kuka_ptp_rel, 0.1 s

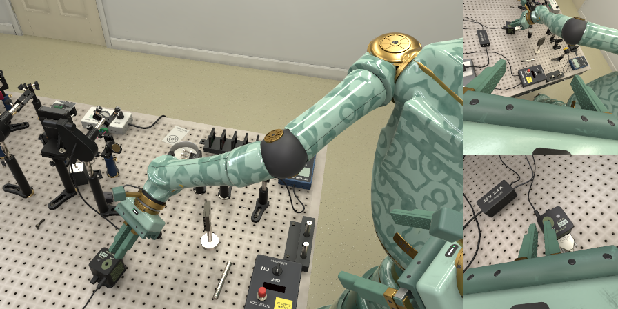R joints 81 -13 115 64 -15 -64 96, 662 -353 101, 74 16 -65, 22 -98 1, 12. L joints 71 36 -31 117 -113 103 -28, 396 73 471, 13 -79 -60, -96 -25 11, 110. Torso joints 472. Camera 707 230 933, -36 -61 -71, -86 51 0

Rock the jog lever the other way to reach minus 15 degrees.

R: PTP_REL {A1 2.68, A2 -1.48, A3 0.08, A4 4.17, A5 -0.59, A6 -2.58, A7 0.82}
R: GRIP(52.2)
L: PTP_REL {A1 0.05, A2 -0.07, A3 -0.08, A4 -0.07, A5 -0.05, A6 -0.01, A7 0.01}
